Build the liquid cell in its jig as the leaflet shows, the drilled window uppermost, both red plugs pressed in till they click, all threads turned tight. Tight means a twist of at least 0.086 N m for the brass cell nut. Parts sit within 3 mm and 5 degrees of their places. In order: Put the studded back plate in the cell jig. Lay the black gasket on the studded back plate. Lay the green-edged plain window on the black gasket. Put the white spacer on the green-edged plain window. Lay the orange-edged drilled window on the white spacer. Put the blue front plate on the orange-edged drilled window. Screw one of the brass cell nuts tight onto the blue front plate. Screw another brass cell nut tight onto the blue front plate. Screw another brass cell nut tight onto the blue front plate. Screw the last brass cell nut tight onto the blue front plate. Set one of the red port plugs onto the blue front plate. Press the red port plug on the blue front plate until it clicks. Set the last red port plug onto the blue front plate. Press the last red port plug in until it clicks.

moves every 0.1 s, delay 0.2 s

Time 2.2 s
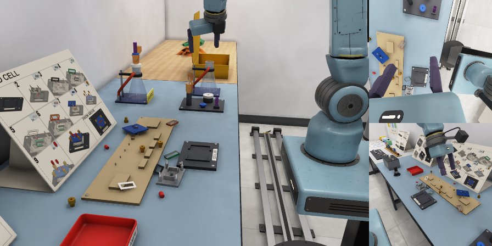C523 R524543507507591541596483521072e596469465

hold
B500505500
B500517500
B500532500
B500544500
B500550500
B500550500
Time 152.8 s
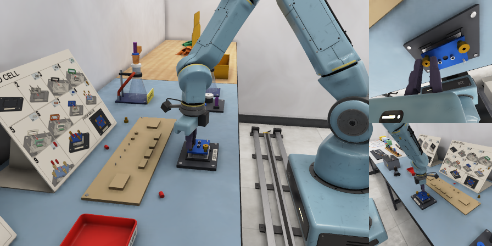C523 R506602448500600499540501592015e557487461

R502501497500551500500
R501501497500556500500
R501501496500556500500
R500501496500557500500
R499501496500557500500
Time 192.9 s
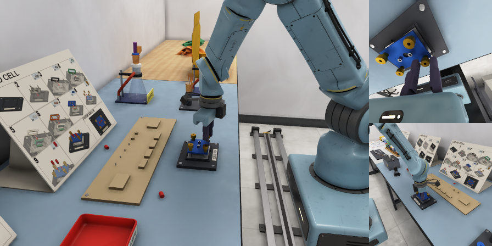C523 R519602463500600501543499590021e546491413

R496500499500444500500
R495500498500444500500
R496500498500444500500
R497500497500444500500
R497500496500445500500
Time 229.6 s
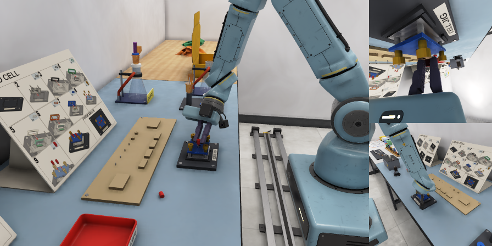C523 R512602450469575441588500453010e553488457

hold
hold
R500501500500500500506
hold
hold
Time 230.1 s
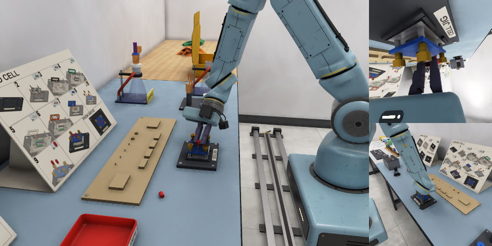C523 R512602450469575441588499453010e553488457

hold
hold
R500498500
R501494499
R501487499
R500483500
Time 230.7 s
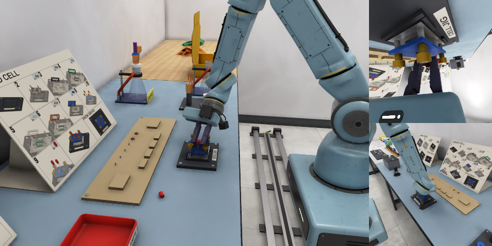C523 R512602450469575441588499453016e553488457

R497487500
R495494499
R493500499
R493503500
R495505500
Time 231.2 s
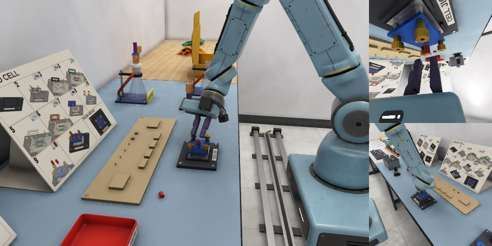C523 R511596450469575442588500453016e557485454

R498506500
R500506499
R500506499
R499508498
R499511498500500499500
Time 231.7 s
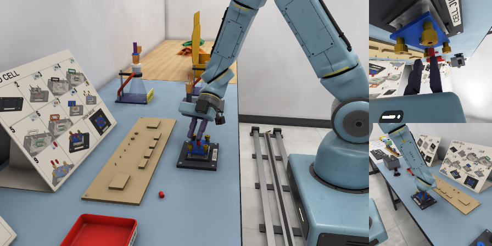C523 R509598450469575441588500453016e554486455

R498513497
R498514496
R498515496
hold
hold
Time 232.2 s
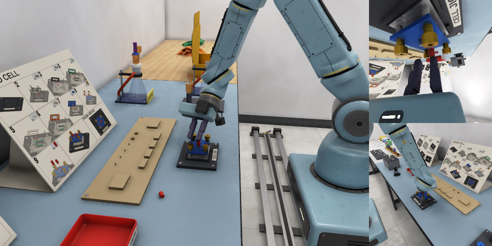C523 R509599450469574441588500453016e554487456

R499508498
R500501499502500499504
R499495496505499501500
R496491492510498503500
R492493485519496506500
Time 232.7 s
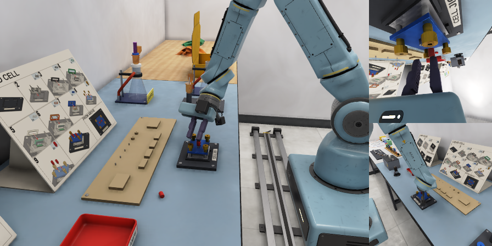C523 R509598450469575442588500453020e554487455

R488498478527494508500
R486502475531493508500
R487504476531492507500
R491503481524493505500
R494502487517495502500
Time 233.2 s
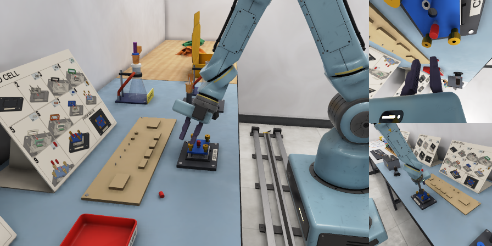C523 R504597439463589474591528469020e561480440

R494502492513497501500
R494502491512497501500
R495502490512497501500
R495502490512497501500e497504461
R495503489513496500500
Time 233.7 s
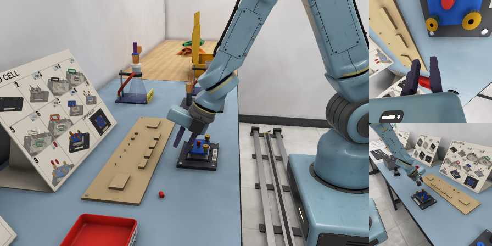C523 R501598433461592498591538488020e561479429

R495503489513496500500
R494502489513496500500
R494502487514496499500
R492504484520495497500
R489506477527494495500
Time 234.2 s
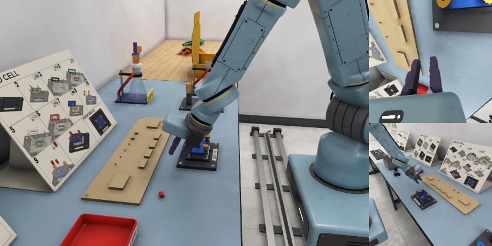C523 R498599427460590518592540504020e560483407

R486508472530493492500
R486508472531494490500
R488510472530496488500
R490511472528497487500
R493513481519498489500
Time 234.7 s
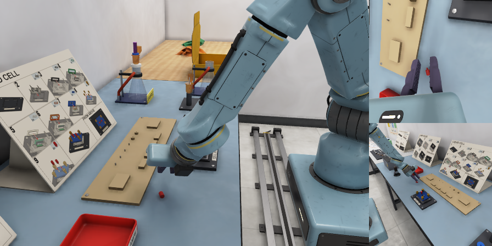C523 R492603414467576557594518530020e555493387

R497513491509500494500
R499510499
R499506499501500500500
hold
hold
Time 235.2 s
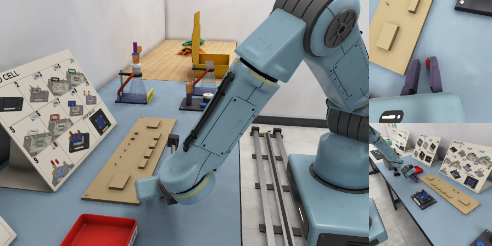C523 R489610407475564573594498534020e549508374

R500500501
hold
hold
hold
R500506500
R500511500
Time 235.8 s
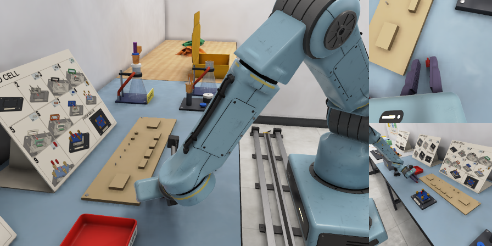C523 R489610407475564573594498534020e549508374

R499509500500499500500
R499504500
R499502500
hold
R500501500500500500488
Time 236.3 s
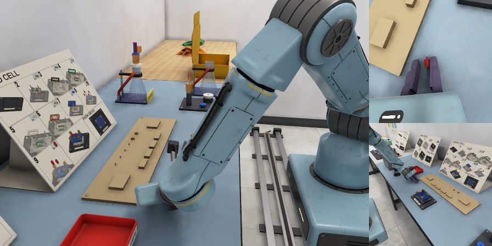C523 R489613407474564573594498535020e547511373

hold
R500501500
hold
hold
hold
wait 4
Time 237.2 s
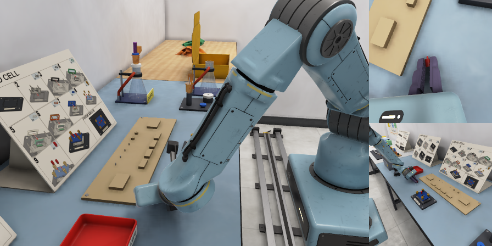C523 R489613407474564573594499535010e547511373

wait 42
R501492504498501505500
R503484508495502511500
R504483512491504518500e524486491
R504487515488506522500e531496476
R506489516487509525500e533507466
R507488518486514527500e530515464
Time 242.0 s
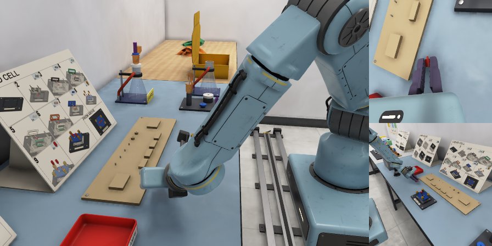C523 R490607411464564568593521529010e553506372

R507489520486519528500e524520467
R507490521487524528500
R508491521488527528500
R508492520490529527500
R508493519492530526500
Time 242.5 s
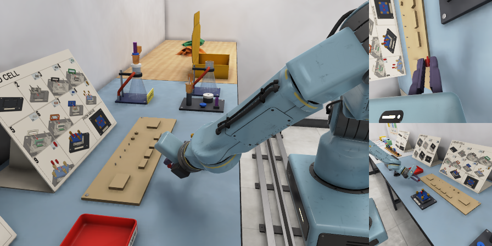C523 R493601421455559567573568490010e567513356

R508494519493531526500
R509494518495532526500
R509495517495532525500
R509495516495531525500
R509495516496531526500e487506504
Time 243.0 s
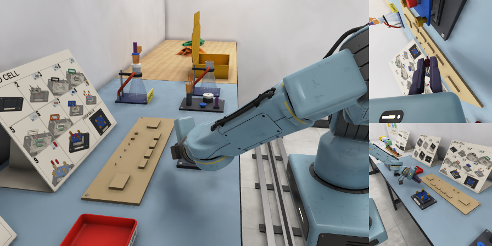C523 R498598432470550582513587452010e566520351

R509496516497531525500
R509497517496530526500
R510498517496530527500
R510498517495530528500
R510498518494529528500
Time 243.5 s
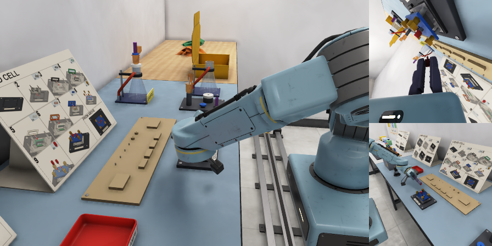C523 R503595441496548588444571458010e559524353

R510498519492527528500
R510500520490526528500
R511502522487526528500
R510504522485524526500
R507508516489517518500
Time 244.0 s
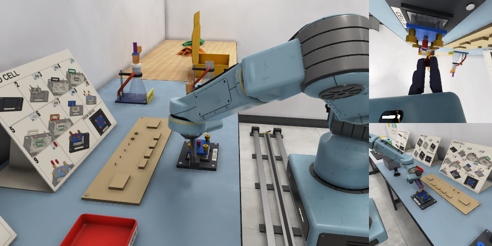C523 R508595451511563577403525493010e553521360

R503512508494509510500
R501511502497503504500
R501505502498501501500
hold
R500501500500500500500
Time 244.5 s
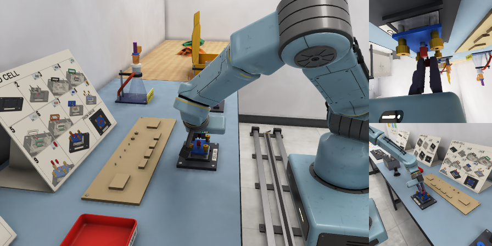C523 R511599457509576564401501513010e548512371

hold
hold
R500502501504500500500
R501504501507500501500
R500505500
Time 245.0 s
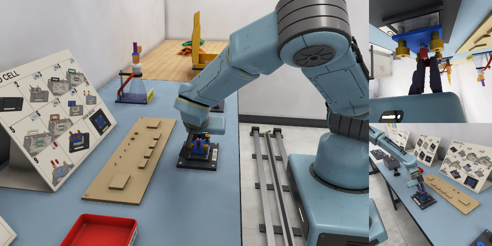C523 R511600457509576564401501514010e547512372

R500503500502500500500
R500503501
R500503500
R500504500
R500505500
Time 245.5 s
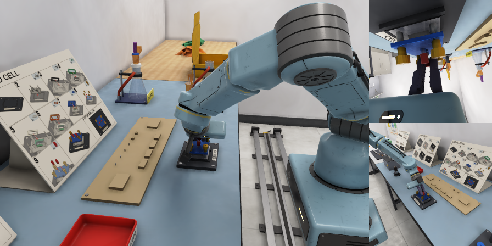C523 R511601457509572569401499514010e547518367

hold
hold
hold
R500501500
R500499500
R500498501498500500500
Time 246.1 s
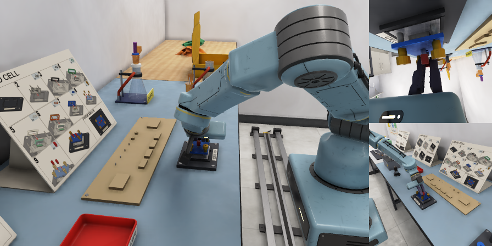C523 R511601457509571570401499514010e547518366

R500499501497500499500
R500501500
R500503500
R500503500
R500504500
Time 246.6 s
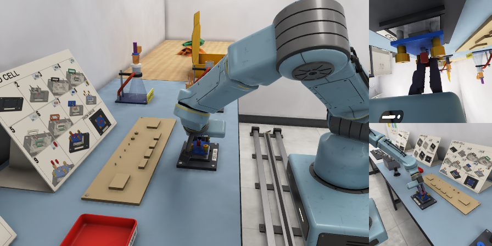C523 R511601458510573567401501514010e546516369

R500505500
R500506500
hold
hold
hold
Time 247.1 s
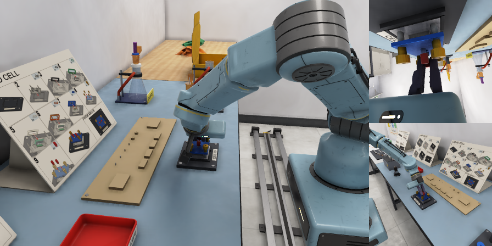C523 R511602457510573568401501514010e546517368

R500502500
R500499500
R500499500494500501500
R499499499490500501500
R499499500492500500500
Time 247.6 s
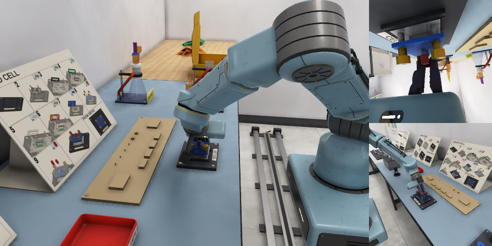C523 R511602457510573568401501514010e546517368

R500501499
hold
R500502500
R500503500
R500503500
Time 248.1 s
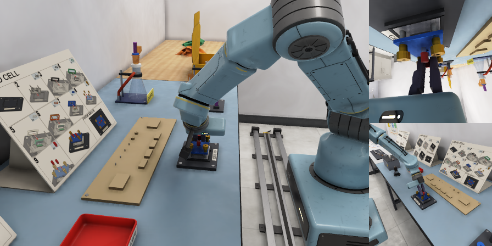C523 R511602457510579560401502514010e546510375

R500503500
R500503500
hold
hold
R500502500500500500506
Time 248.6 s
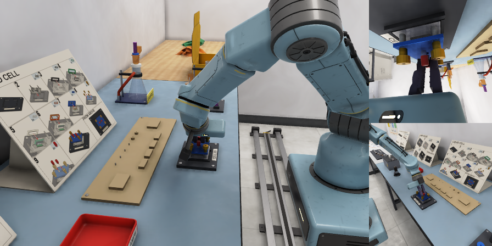C523 R511603457510579560401502514010e545511375

hold
hold
hold
R499498500
R499495500
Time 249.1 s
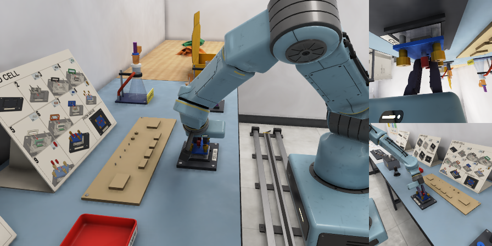C523 R511603457510579560401502514016e545511375

R499489500
R499482500
R501483501
R504491503
R506498503
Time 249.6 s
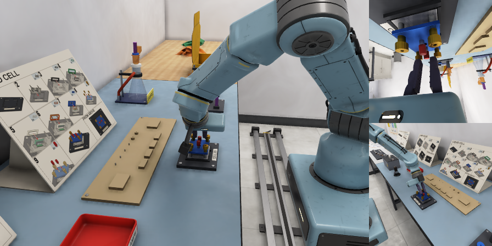C523 R510597457510579560401502513016e548508375

R507501503
R506504503
R503506502
R500507501
R500507500
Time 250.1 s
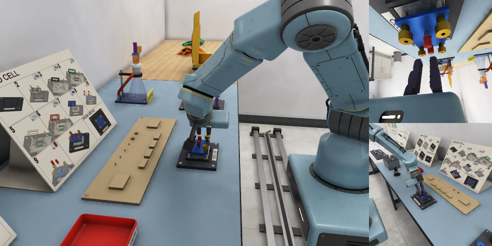C523 R513597459510579560401502514016e549506376

R500507501
R500510502
R500512502
R500514503
R500515503499500500500
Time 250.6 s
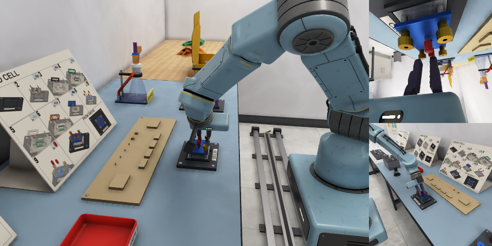C523 R514599459509579561401501514016e548508376

hold
hold
R500507501
R499500499
R499493498
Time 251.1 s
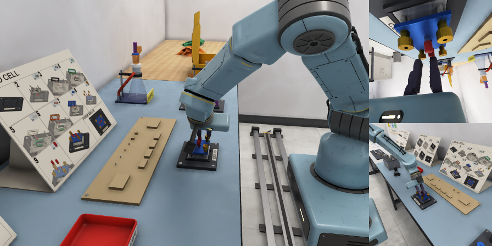C523 R514599459509579561401500513016e548508376

R500484497
R500473493
R498464489
R497462487
R498464488
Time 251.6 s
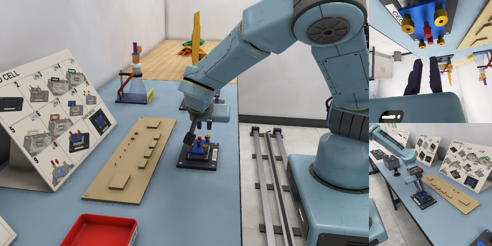C523 R513590456509579560401501514016e553504375

R499474491
R499483494
R499491496
R500496498
hold
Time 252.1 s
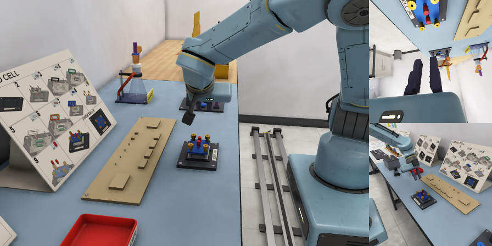C523 R512575451509579560401501513016e564497373

hold
hold
R500500500
hold
hold
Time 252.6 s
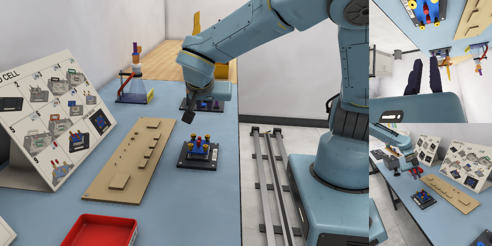C523 R512574451509579560401501513016e565497373

hold
hold
hold
hold
hold
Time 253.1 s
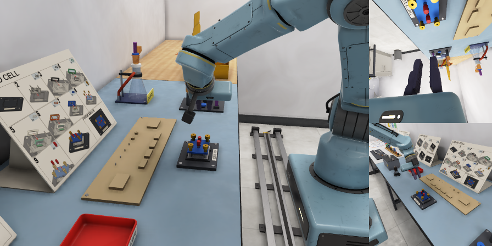C523 R512574451509579560401501513016e565497373

done
